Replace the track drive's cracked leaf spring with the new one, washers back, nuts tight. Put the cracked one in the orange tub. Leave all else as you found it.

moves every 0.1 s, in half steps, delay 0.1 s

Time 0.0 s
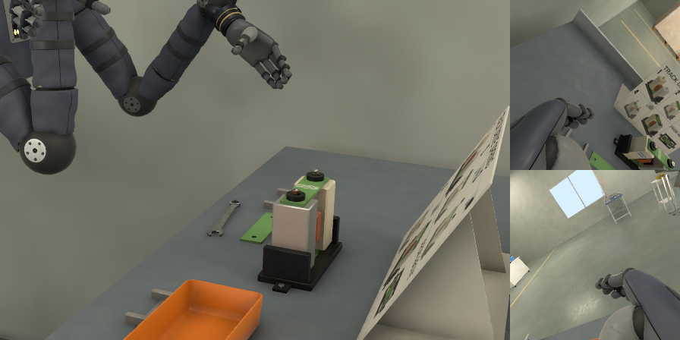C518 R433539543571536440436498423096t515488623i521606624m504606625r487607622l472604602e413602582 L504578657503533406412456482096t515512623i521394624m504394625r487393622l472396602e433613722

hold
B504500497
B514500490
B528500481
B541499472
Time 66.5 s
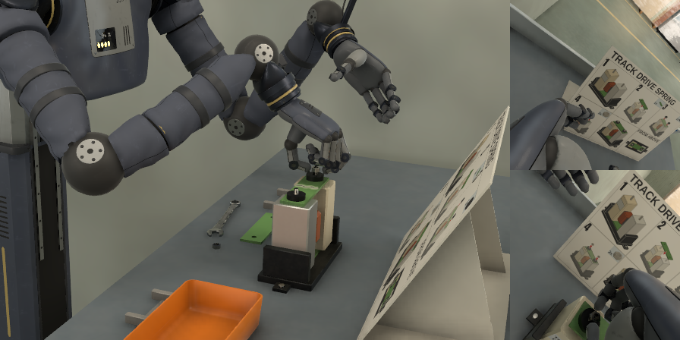C518 R527608572500600500598500480008t517530606i518563608m507543574r490540566l479539560e441595539 L549578597478533408410456506096t515512623i521394624m504394625r487393622l472396602e497613678

Ri500495500
Rt500498500i501495500
Rt500500499i500498499m500500499r500500499
Rt501503498i501497498m500500497r500500497l500500498
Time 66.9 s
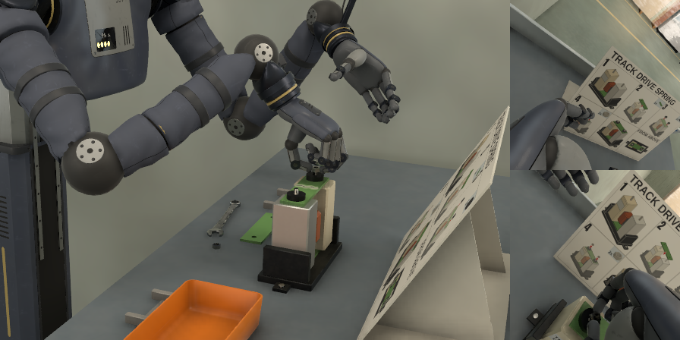C518 R527608572500600500598500480003t517533607i518558608m507543574r490540566l479539560e441595539 L548578597478533408410456506096t515512623i521394624m504394625r487393622l472396602e497613678

Rt501505498l501500497
Rt501505498i501496498m500500497r500500497
Rm500500497r500500497l501501497
Ri500495498m500500497r500500497
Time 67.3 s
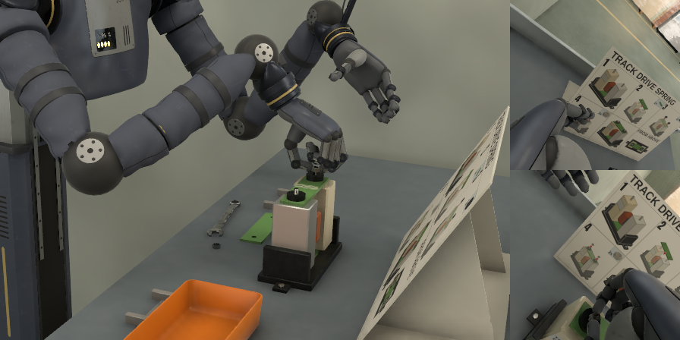C518 R527608572500600500598500480002t518534606i519558608m507543571r490540563l479539557e441595539 L548578598478533408410456506096t515512623i521394624m504394625r487393622l472396602e497613678

Rm500500497r500500497l500500498
R500500500500492500500i501495498m500500497r500500497l500500498
R500498500500476500500
R500498500500466500500m500500497r500501498l500501498
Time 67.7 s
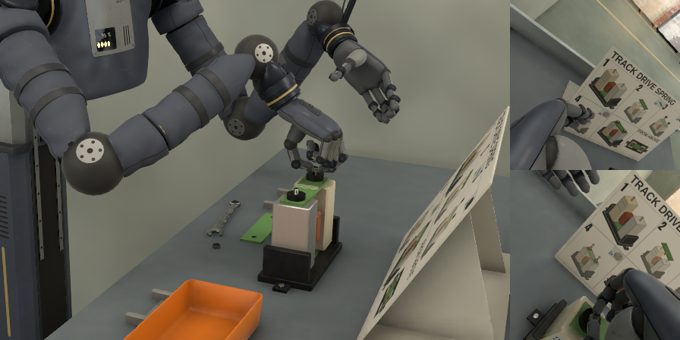C518 R527608572500600499598500483001t518534606i518557608m507543567r490540560l479540554e441595539 L548578598478533408410456506096t515512623i521394624m504394625r487393622l472396602e497613678

R500496500500462500500
R502494500500470500500
R500492500m500501498r500501499l500501499
R494482501e500490490
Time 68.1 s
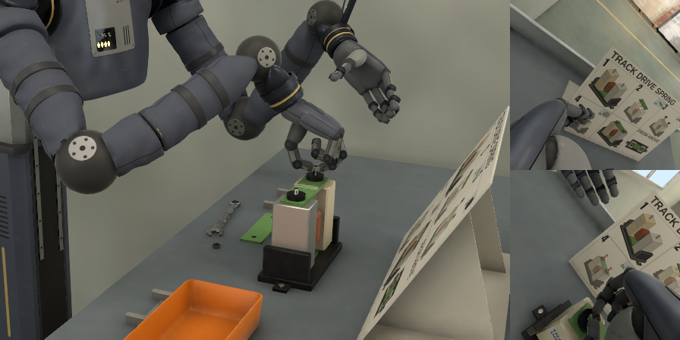C518 R527608572500600499600500507001t518534606i519557608m507543564r490540558l479541552e439593536 L548578597478533408410456506096t515512623i521394624m504394625r487393622l472396602e497613678

R485466501501502496500e499488487
R463466502500504490500m500501500r499501499
R430482503500506484500
R406506500498510479500
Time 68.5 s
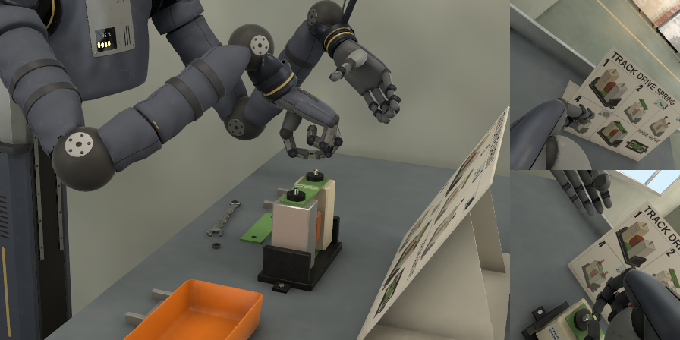C518 R524602573504600499600496507002t518534606i519557608m507545563r490541557l478542551e437592533 L549578598478533408410456506096t515512623i521394624m504394625r487393622l472396602e497613678

R401526494499512477500
R408546492500514482500
R420564490500514490500
R433576487500512498500
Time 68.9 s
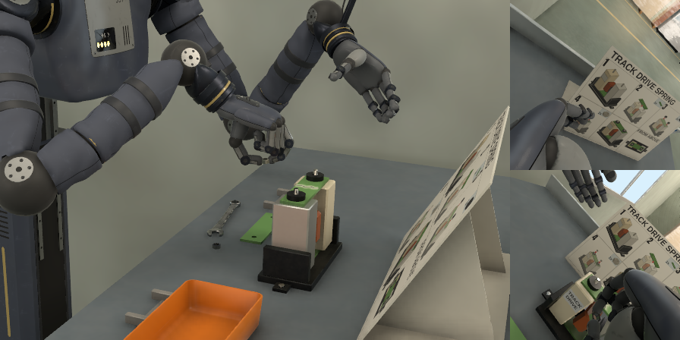C518 R504607572519598498598481499002t518534606i519557608m507545563r490542556l478542551e415601528 L548578597478533408410456506096t515512623i521394624m504394625r487393622l472396602e497613678

R440582485503512507500
R447584482505514515500
R451586479505514522500
R459584481505512524500e465500502
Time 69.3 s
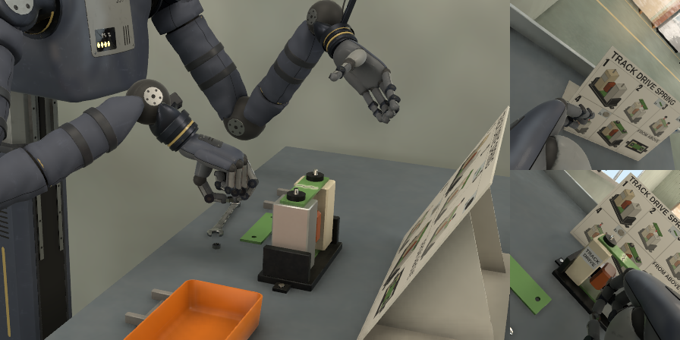C518 R491624568516599498598484489002t518534606i519557608m507545563r490542556l478542551e395605529 L548578598478533408410456506096t515512623i521394624m504394625r487393622l472396602e497613678

R469580485503510521500e477500503
R480570489501508515500
R491552496
R498530500500500502500
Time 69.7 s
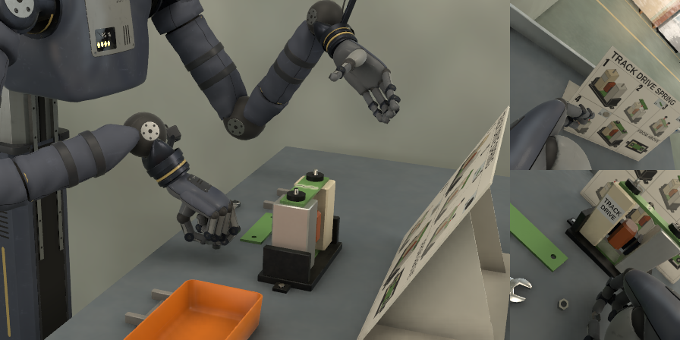C518 R483641565501600500598499481002t518534606i519557608m507545563r490542556l478542551e389605530 L548578597478533408410456506096t515512623i521394624m504394625r487393622l472396602e497613679

R500514500
R500504500
hold
hold
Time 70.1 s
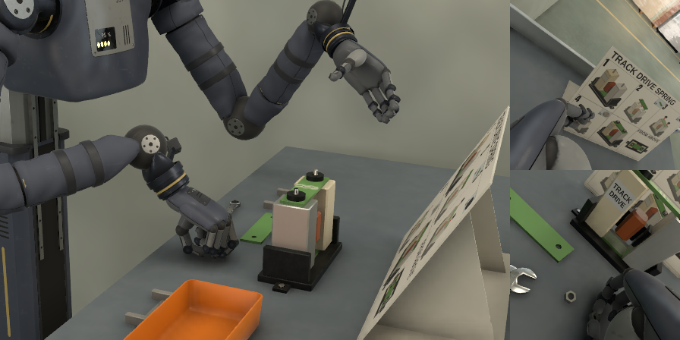C518 R483645565500600500598500481002t518534606i519557608m507545563r490542556l478542551e388606531 L548578598478533408410456506096t515512623i521394624m504394625r487393622l472396602e497613679

Rt500502500i500497499
Rt500499500i500499500
Rt500499500i500502500
Rt500498500i500503500
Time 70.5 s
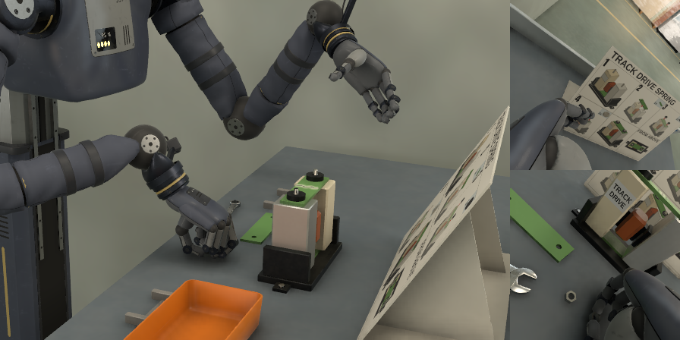C518 R483645565500600500598500481003t518533607i518557608m507545563r490542556l478542551e388606531 L548578598478533408410456506096t515512623i521394624m504394625r487393622l472396602e497613679

Rt500496501i500504500
Rt500493501i499508500m500499503r500499502l500499501
Ri499508500m500499507l500500503
Rt499496500i498507500m500498507r500499506l500499504
